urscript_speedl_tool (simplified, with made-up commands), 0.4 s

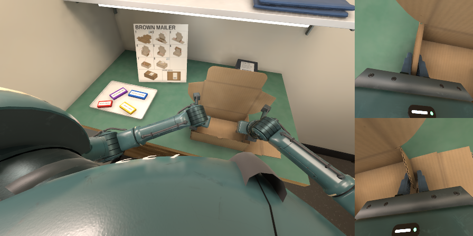R 307 550 342, 16 85 50, 96 -1 -28, 19. L 82 543 391, 9 85 52, 96 7 -28, 13. Base. Head 24 53. Camera 568, 0 80 60, 100 0 0

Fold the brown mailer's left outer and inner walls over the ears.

right: speedl(in_tool([0.000, 0.000, 0.000, 0.00, 0.00, 0.00]), a=5)
right: rq_move(208)
left: speedl(in_tool([0.007, 0.007, -0.011, -0.15, 0.01, -0.10]), a=5)
left: rq_move(233)
set_base([0.000, 0.000, 0.000])
set_head([0.00, 0.00])
